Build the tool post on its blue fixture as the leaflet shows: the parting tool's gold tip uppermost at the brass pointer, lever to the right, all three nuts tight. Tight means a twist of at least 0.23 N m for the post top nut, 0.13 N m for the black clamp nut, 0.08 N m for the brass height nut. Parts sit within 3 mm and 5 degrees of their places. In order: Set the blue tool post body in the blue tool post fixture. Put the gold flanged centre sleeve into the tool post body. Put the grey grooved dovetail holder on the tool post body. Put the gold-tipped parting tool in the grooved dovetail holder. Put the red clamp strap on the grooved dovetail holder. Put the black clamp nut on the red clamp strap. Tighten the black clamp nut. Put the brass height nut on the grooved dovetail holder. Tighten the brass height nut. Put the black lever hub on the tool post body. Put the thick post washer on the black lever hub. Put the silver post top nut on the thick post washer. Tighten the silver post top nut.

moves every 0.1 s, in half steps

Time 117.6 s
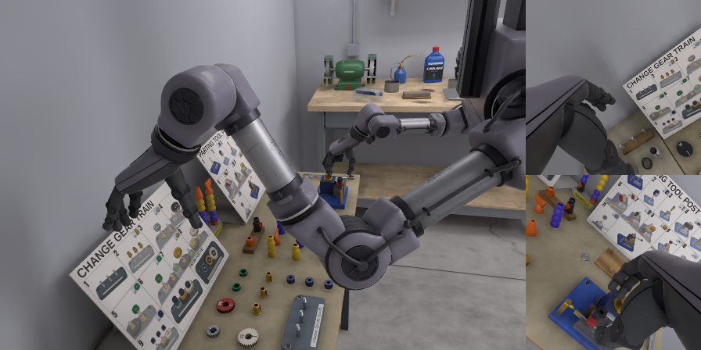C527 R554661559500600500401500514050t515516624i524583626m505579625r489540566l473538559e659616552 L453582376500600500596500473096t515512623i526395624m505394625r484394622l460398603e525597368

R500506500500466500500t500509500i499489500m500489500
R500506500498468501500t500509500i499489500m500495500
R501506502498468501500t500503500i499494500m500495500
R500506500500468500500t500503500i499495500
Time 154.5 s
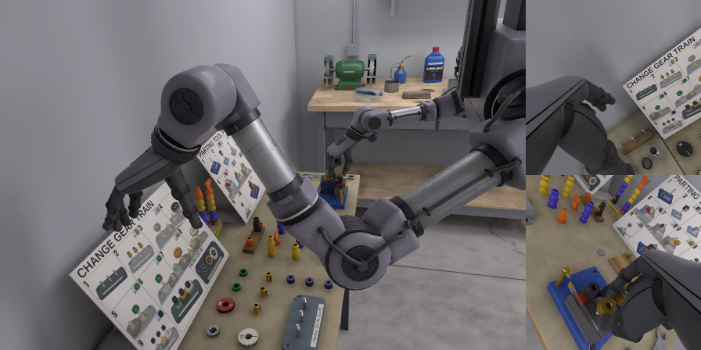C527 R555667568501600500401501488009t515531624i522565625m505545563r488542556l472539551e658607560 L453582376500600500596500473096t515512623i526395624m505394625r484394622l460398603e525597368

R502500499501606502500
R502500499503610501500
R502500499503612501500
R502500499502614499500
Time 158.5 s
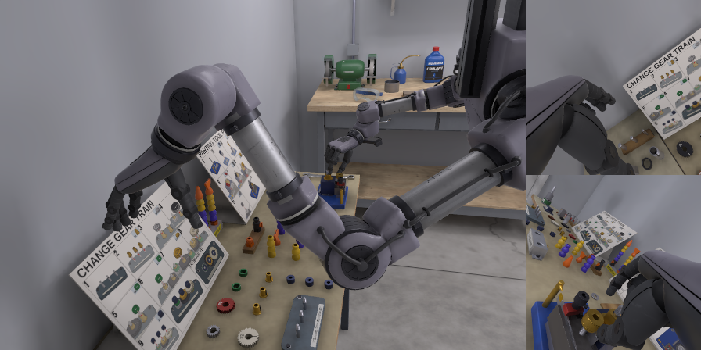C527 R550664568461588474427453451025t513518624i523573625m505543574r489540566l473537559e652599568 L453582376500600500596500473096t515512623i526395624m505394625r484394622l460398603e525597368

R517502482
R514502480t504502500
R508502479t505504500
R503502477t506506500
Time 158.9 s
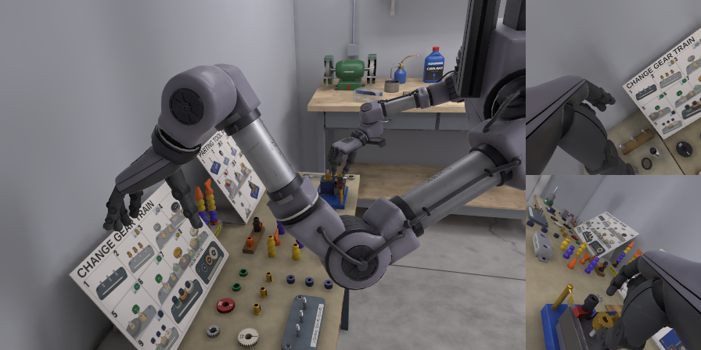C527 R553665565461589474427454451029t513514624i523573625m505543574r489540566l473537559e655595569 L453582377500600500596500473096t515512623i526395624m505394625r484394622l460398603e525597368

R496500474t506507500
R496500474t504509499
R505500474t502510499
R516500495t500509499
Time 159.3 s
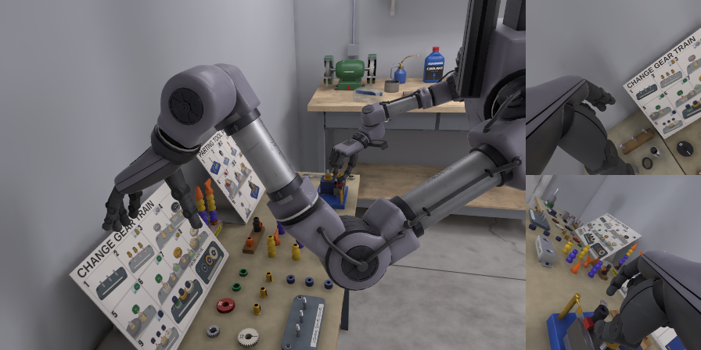C527 R553665560461588474427453451023t518521624i523573625m505543574r489540566l473537559e656594569 L453582376500600500596500473096t515512623i526395624m505394625r484394622l460398603e525597368

R528500530t498501500
R509500553t497497500
R471500555
R453500534
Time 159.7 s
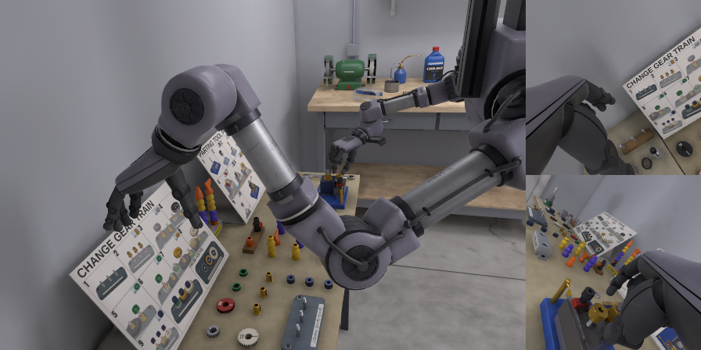C527 R552665569461588474427453451023t516520624i523573625m505543574r489540566l473537559e654595569 L453582376500600500596500473096t515512623i526395624m505394625r484394622l460398603e525597368

R465500500
R490500483
R506502480
R517502485
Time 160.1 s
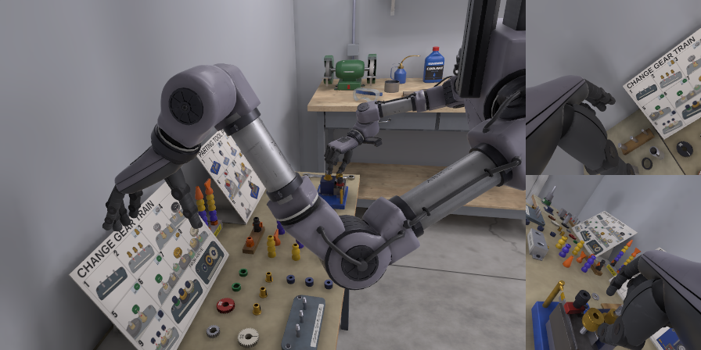C527 R550665567461588474427453451024t512519624i523573625m505543574r489540566l473537559e652599568 L453582377500600500596500473096t515512623i526395624m505394625r484394622l460398603e525597368

R518502484t502499501
R515502482
R508500479t504502501
R501500478t505504500
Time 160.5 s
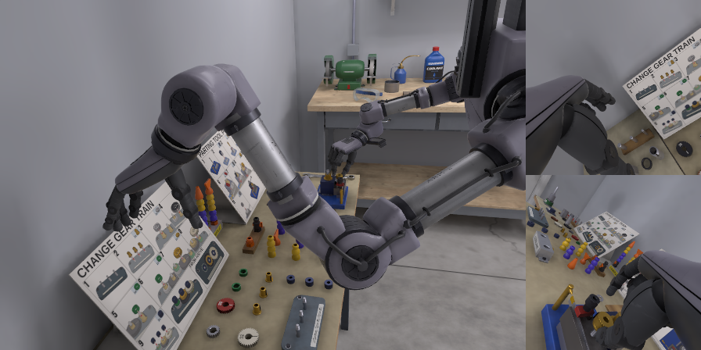C527 R553665565461589474426454451029t513514625i523573625m505543574r489540566l473537559e655595569 L453582377500600500596500473096t515512623i526395624m505394625r484394622l460398603e525597368

R494502475t505506500
R496502474t504508500
R505500474t502510499
R517500494t500509499
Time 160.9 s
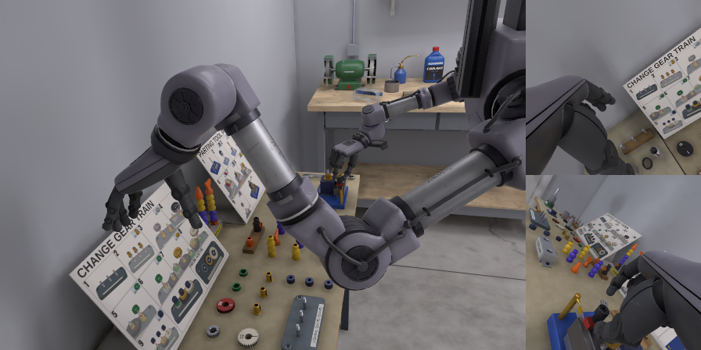C527 R553665560461588474427453451022t518521624i523573625m505543574r489540566l473537559e656594569 L453582376500600500596500473096t515512623i526395624m505394625r484394622l460398603e525597368

R526500531t498502499
R507500554t497498500
R471498555t498497500
R453500531
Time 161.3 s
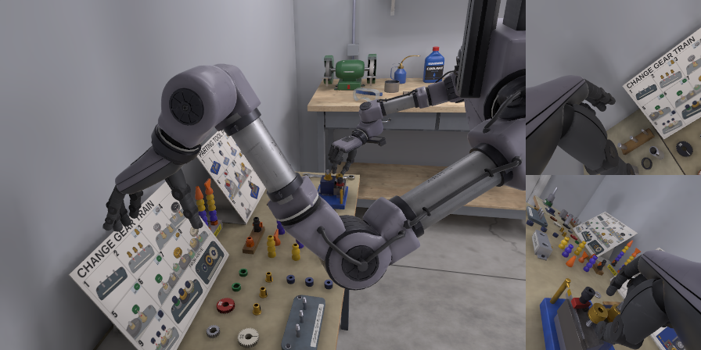C527 R552665569461588474427453451023t516520624i523573625m505543574r489540566l473537559e654595569 L453582376500600500596500473096t515512623i526395624m505394625r484394622l460398603e525597368

R465500500
R490502483
R509502480
R517502485
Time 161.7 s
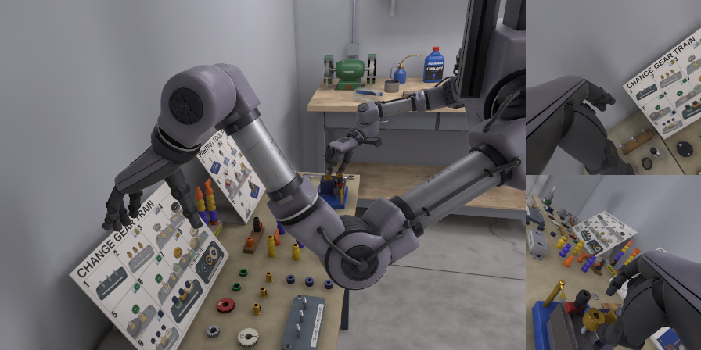C527 R550665567461588474427453451024t512519624i523573625m505543574r489540566l473537559e652599567 L453582377500600500596500473096t515512623i526395624m505394625r484394622l460398603e525597368

R518500484
R515500482
R510502478t504502500
R501502478t505504500
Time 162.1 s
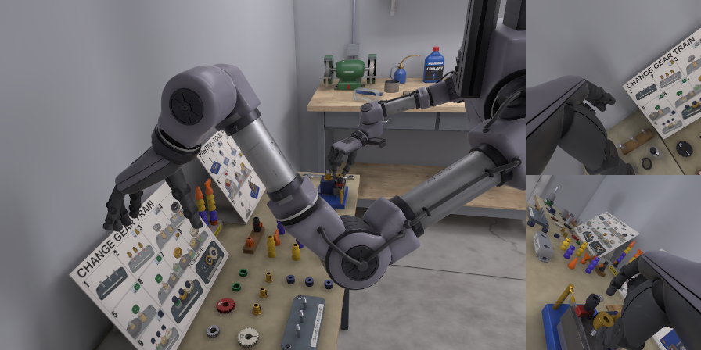C527 R553665564461589474426454451029t513515624i523573625m505543574r489540566l473537559e655595569 L453582377500600500596500473096t515512623i526395624m505394625r484394622l460398603e525597368

R494500475
R494500475t503507500
R505500474t501509500
R516500495t500509500
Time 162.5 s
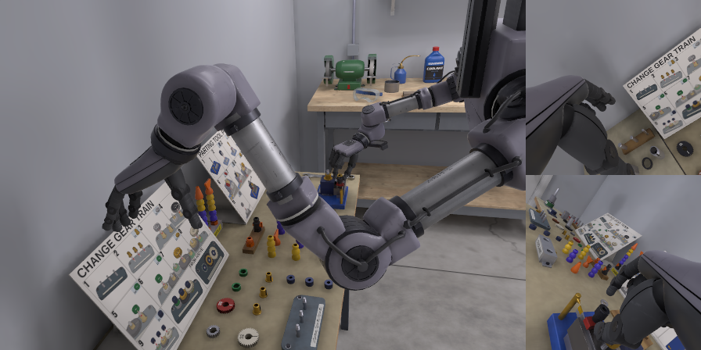C527 R553665559461588474427453451023t517521624i523573625m505543574r489540566l473537559e656595569 L453582376500600500596500473096t515512623i526395624m505394625r484394622l460398603e525597368

R526500531t498503500
R510500555t498498500
R472500557t498497500
R453500531
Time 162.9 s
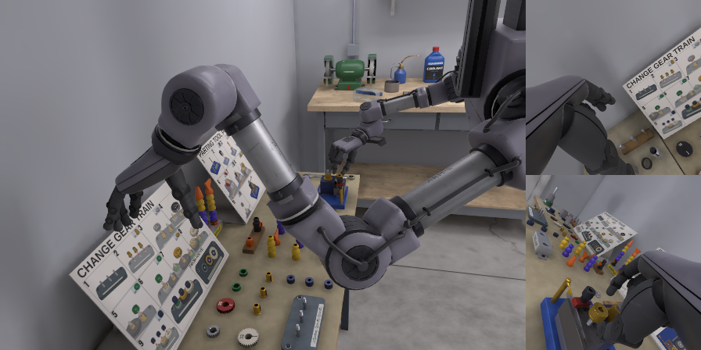C527 R552665570461588474427453451023t515520625i523573625m505543574r489540566l473537559e654595569 L453582376500600500596500473096t515512623i526395624m505394625r484394622l460398603e525597368

R465500500
R490500483
R507502481
R516502483
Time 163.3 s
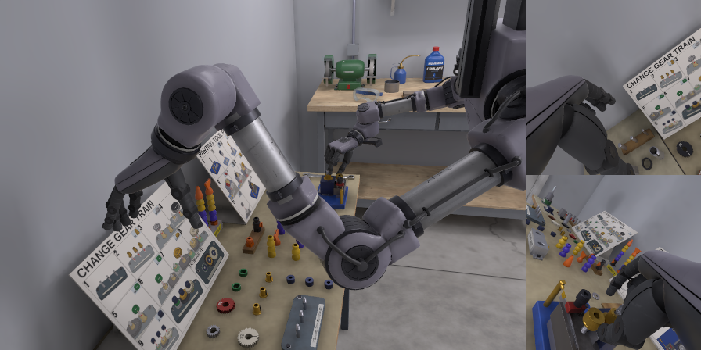C527 R550665567461588474427453451024t512519624i523573625m505543574r489540566l473537559e652599567 L453582377500600500596500473096t515512623i526395624m505394625r484394622l460398603e525597368

R518500484t502500500
R515500482t504500500
R508502479t505502500
R500502477t505504500
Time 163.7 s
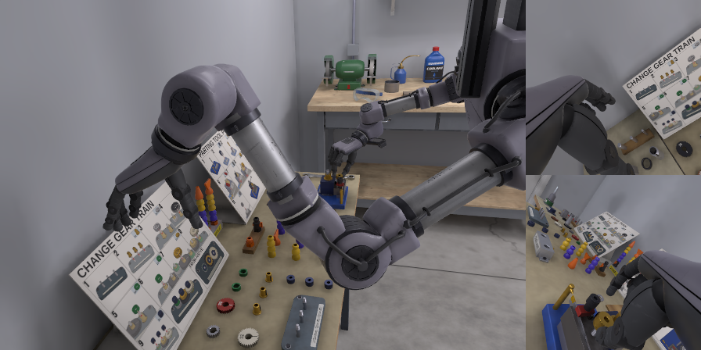C527 R553665564461589474426454451029t514514625i523573625m505543574r489540566l473537559e655596569 L453582377500600500596500473096t515512623i526395624m505394625r484394622l460398603e525597368

R494500475t504506500
R495500477
R503500475t501509499
R516500495t500509499
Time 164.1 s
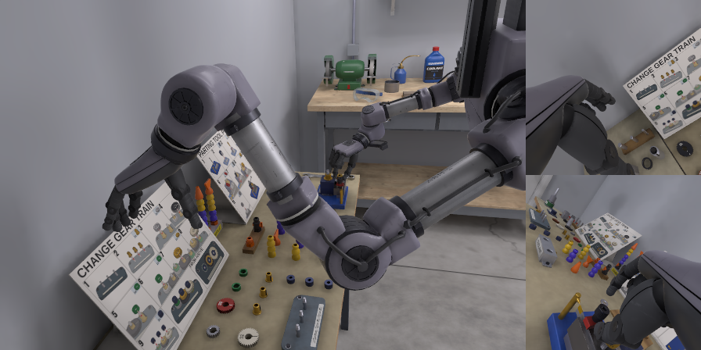C527 R553665559461588474427453451023t517521624i523573625m505543574r489540566l473537559e656595569 L453582376500600500596500473096t515512623i526395624m505394625r484394622l460398603e525597368

R528500530t499503499
R510500555t498498500
R471500555
R453500538
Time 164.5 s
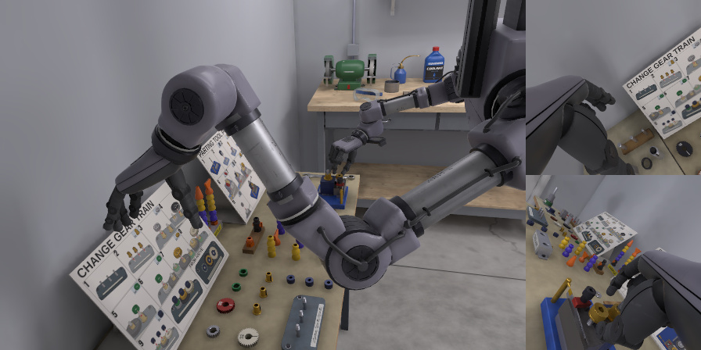C527 R552665569461588473427453451023t516520624i523573625m505543574r489540566l473537559e654595569 L453582376500600500596500473096t515512623i526395624m505394625r484394622l460398603e525597368

R471500518
hold
hold
hold
